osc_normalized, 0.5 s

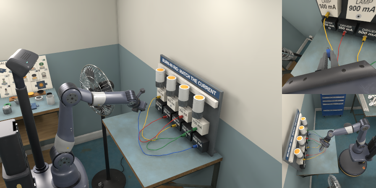R 593 111 1040, 54 44 -72, 63 -77 0, 12. Base. Camera -15 -1159 1901, 38 80 -47, 90 -43 -1

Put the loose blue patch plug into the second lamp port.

[0.374, -0.113, 0.009, 0.002, 0.003, -0.551, 1.00, 0.000, 0.000, 0.000]
